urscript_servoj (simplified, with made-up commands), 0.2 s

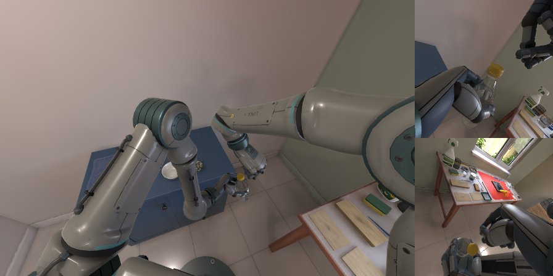R joints 147 -8 36 96 115 107 -55, 434 -59 279, 0 0 -100, -35 -94 0, 0, tips 21 59 114, 18 68 121, 5 39 116, -8 30 72, -16 30 62. L joints 121 -8 16 128 -51 93 39, 438 -58 164, 17 -93 -31, -98 -18 0, 37, tips 16 -20 122, 21 -72 123, 4 -72 123, -13 -73 119, -28 -70 108. Torso joints 832. Camera 129 20 725, 69 17 -71, 25 -97 0
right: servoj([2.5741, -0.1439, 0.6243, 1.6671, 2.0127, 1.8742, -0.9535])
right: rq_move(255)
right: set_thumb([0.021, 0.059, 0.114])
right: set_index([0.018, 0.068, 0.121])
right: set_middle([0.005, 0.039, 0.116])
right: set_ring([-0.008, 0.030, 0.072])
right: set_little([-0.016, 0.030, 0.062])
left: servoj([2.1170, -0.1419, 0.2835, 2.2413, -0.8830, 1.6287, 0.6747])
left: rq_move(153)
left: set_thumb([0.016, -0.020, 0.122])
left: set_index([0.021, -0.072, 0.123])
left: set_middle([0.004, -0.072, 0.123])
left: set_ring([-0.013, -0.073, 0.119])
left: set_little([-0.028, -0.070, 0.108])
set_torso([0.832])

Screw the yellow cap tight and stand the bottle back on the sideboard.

right: servoj([2.6011, -0.1148, 0.6356, 1.7163, 2.0162, 1.8261, -0.9006])
right: rq_move(105)
right: set_thumb([0.018, 0.005, 0.125])
right: set_index([0.020, 0.097, 0.121])
right: set_middle([0.006, 0.090, 0.126])
right: set_ring([-0.008, 0.031, 0.075])
right: set_little([-0.017, 0.031, 0.067])
left: servoj([2.1371, -0.1169, 0.2539, 2.2464, -0.8882, 1.6082, 0.6993])
left: rq_move(193)
left: set_thumb([0.016, -0.051, 0.112])
left: set_index([0.021, -0.066, 0.122])
left: set_middle([0.005, -0.054, 0.116])
left: set_ring([-0.013, -0.068, 0.119])
